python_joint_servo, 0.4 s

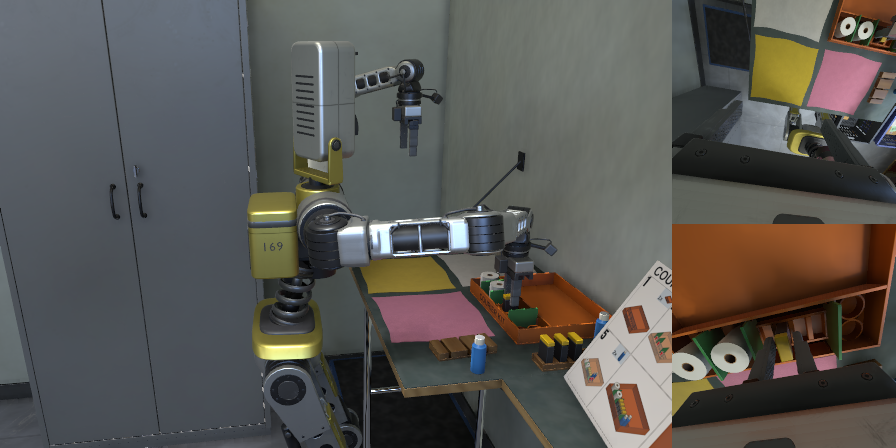R joints 96 12 -105 71 -80 79 -126, 518 -41 55, 1 0 -100, 5 -100 0, 25. L joints -6 135 43 101 -37 104 -141, 310 258 388, 0 0 -100, 0 -100 0, 110. Torso joints 437. Base. Camera -30 -1273 674, 8 95 -31, 100 -9 -1
right.servo_j([1.669, 0.215, -1.831, 1.233, -1.404, 1.372, -2.199])
right.gripper.move(0.025)
left.servo_j([-0.108, 2.365, 0.742, 1.765, -0.650, 1.821, -2.463])
left.gripper.move(0.110)
torso.move(0.437)
base.move(0.000, 0.000, 0.000)

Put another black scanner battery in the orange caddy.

right.servo_j([1.684, 0.218, -1.822, 1.236, -1.396, 1.387, -2.199])
right.gripper.move(0.031)
